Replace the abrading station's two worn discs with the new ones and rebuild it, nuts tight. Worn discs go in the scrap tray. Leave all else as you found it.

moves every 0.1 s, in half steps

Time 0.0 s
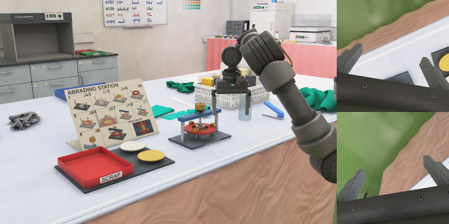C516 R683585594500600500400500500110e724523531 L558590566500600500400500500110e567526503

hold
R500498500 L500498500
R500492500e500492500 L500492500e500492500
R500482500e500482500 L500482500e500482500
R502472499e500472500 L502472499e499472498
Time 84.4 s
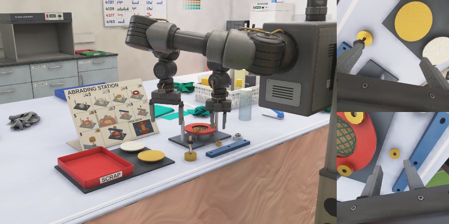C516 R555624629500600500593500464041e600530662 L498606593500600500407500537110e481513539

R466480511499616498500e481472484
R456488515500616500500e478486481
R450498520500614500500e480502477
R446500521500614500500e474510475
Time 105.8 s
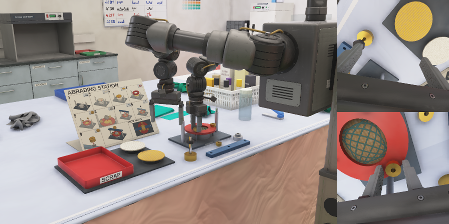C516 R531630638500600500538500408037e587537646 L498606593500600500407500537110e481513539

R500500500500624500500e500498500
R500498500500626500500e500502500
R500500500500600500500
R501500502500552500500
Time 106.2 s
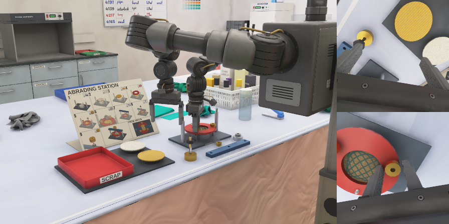C516 R531629638500600500465500406037e587538646 L498605593500600500407500537110e481513539

hold
hold
hold
R502500499500500500478
hold
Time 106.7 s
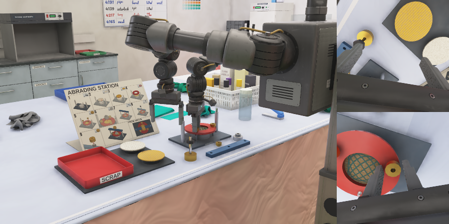C516 R531630638500600500463500407036e587539646 L498606593500600500407500537110e481513539

R500500500
hold
hold
hold
R500498500500474500500
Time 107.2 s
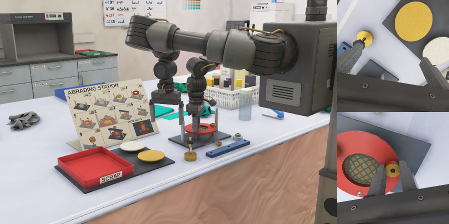C516 R531630638500600500464500407025e587539646 L498605593500600500407500537110e481513539

R500498500500428500500
R500498500500390500500e495470496
R500498500500378500500
R500498500500376500500
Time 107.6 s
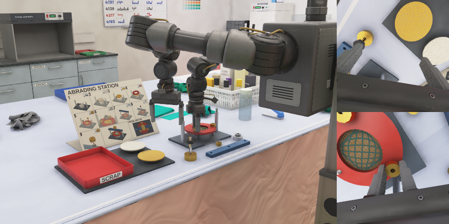C516 R531629638500600500535500406025e586534645 L498605592500600500407500537110e481513539

R500498500500374500500
R500498500500374500500
R501498502500374500500e495482496
R501498502500374500500e497496500
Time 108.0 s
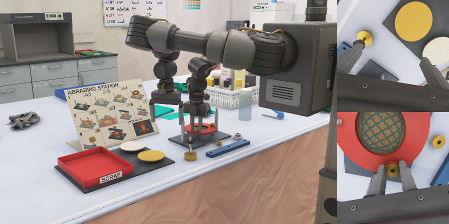C516 R531629638500600500594500467025e585529644 L498606592500600500407500537110e481513539

R501498502500374500500e498500501
R500498503500374500500e499498498
R500498503500376500500e499498498
R500498503500374500500e500498500
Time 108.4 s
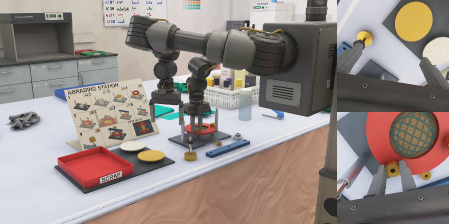C516 R531629638500600500586500551025e585529644 L498605592500600500407500537110e481513539

R500498503500376500500e500498500
R500498503500376500500e500500500
R498498501500376500500e500504500
R498498501500376500500e497500500
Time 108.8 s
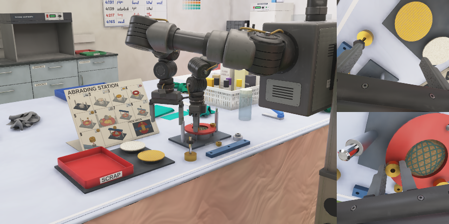C516 R531629638500600500516500599025e585530644 L498606592500600500407500537110e481513539

R498498501500374500500e499498498
R498498501500374500500e499498498
R498498501500374500500e497498500
R498498501500374500500e497498500
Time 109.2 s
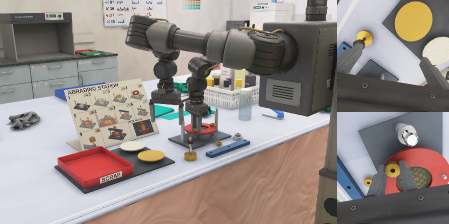C516 R531629638500600500435500576025e585529644 L498606593500600500407500537110e481513539

R498498501500376500500e500500500
R498498501500376500500
R498498501500374500500
R498498501500400500500
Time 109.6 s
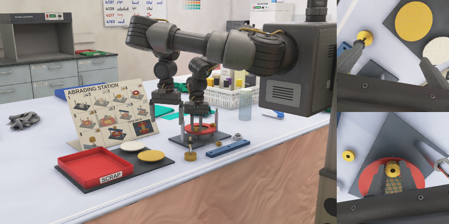C516 R531629638500600500400500500025e585527643 L498605593500600500407500537110e481513539

R498498501500446500500
R498498501500484500512
hold
hold
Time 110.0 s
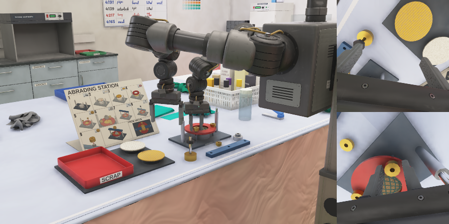C516 R531629638500600500401500486035e584525642 L498605593500600500407500537110e481513539

hold
R502500499500526500500
R502500499500572500500
R502500499500610500500
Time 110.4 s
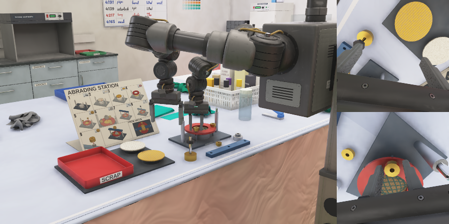C516 R531629638500600500400500507037e585526643 L498605592500600500407500537110e481513539

R503502500500624500500
R501500502500626500500
R500500500500624500500
R500500500500626500500
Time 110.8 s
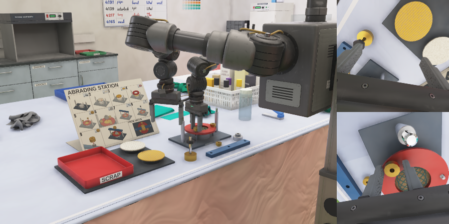C516 R531629638500600500450500587037e586533645 L498606593500600500407500537110e481513539

R502500499500624500500
R502500499500626500500e501518502
R500500500502624499500e498504494
R500500500502624499500e495500494
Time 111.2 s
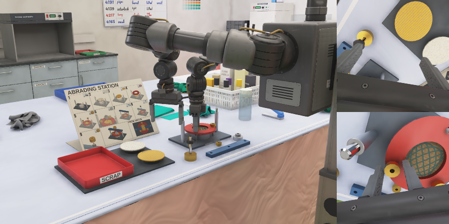C516 R531629638500600500534499594037e587537646 L498605593500600500407500537110e481513539

R500500497500626500500e500502500
R500498500500626500500e500502500
R500500500500626500500e499500498
R500500500500626500500e503498500
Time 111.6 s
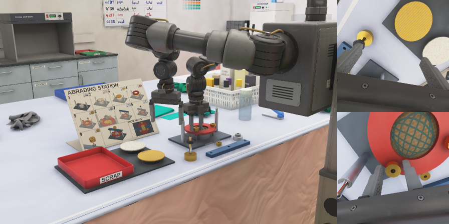C516 R531629638500600500594500534037e587537645 L498605593500600500407500537110e481513539

R502500499500624500500e498500501
R500498500500624500500e501500502
R500498500500626500500e501500502
R500500500500626500500e504500502
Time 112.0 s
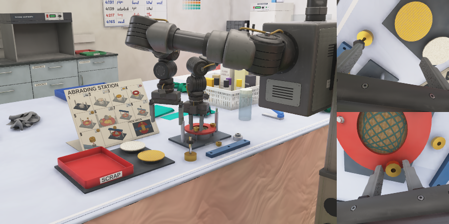C516 R531629638500600500586500450037e587537646 L498606593500600500407500537110e481513539

R500500500500626500500e504502502
R500500500500626500500e497502500
R503500500500624500500e500502503
R500500500500624500500e500498500
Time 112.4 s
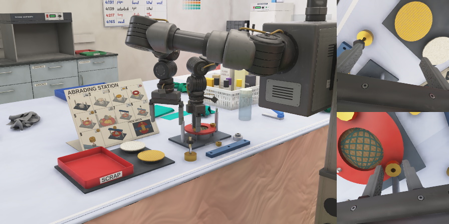C516 R531629638500600500518500402037e587537646 L498606593500600500407500537110e481513539

R500500500500624500500e503498500
R500500500500600500500e503498500
R502500499500554500500
hold
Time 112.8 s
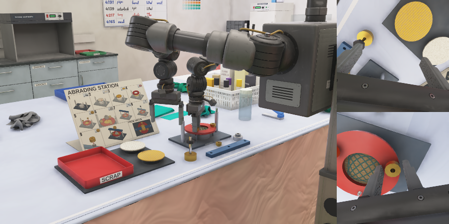C516 R531629638500600500462500407037e587537646 L498606593501600500407500537110e481513539

hold
hold
R501500502500500500477
hold
hold
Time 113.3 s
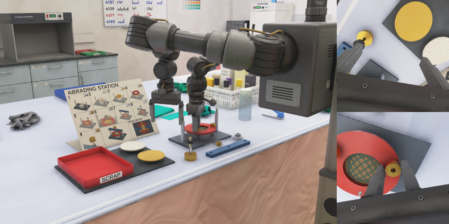C516 R531629638500600500462500408031e587537646 L498605593500600500407500537110e481513539

hold
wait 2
R500498500500474500500
R500498500500428500500
R500498500500390500500e492468493
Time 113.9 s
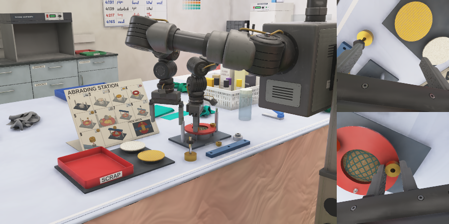C516 R531629638500600500482500402027e587536646 L498606593500600500407500537110e481513539

R500498500500374500500
R500498500500374500500
R501498502500374500500
R501498502500374500500e495486496
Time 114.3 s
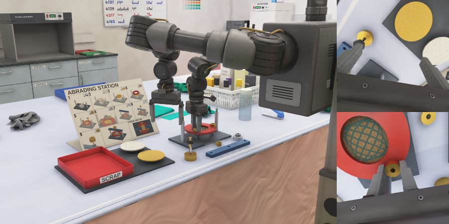C516 R531629638500600499563500423027e586530645 L498606593500600500407500537110e481513539

R501498502502374499500e496496495
R501498502502374499500e495500496
R500498503500374500500e496498498
R500498503500374500500e499498498
